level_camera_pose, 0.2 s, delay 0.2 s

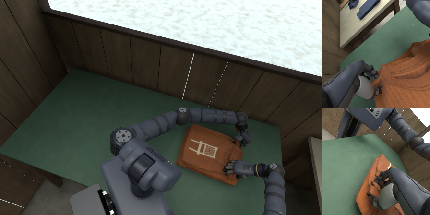R 451 1014 326, -20 98 7, -93 -21 30, 38, tips 15 23 124, 21 73 125, 4 78 125, -12 71 121, -28 73 109. L 530 1015 517, -19 98 6, -93 -20 30, 18, tips 15 -31 124, 21 -63 125, 4 -64 125, -12 -59 121, -28 -60 109. Base. Camera 1078, 6 80 60, 100 -7 0
R613753331480598507407479530038t500500500i500500500m500500500r500500500l500500500 L632754379481598506407480530018t500500500i500500500m500500500r500500500l500500500 B500500500

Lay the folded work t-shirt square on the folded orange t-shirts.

R614753331479597507407477530038l500501500 L633754379479597507407478530018t500499500i500499500r500499500
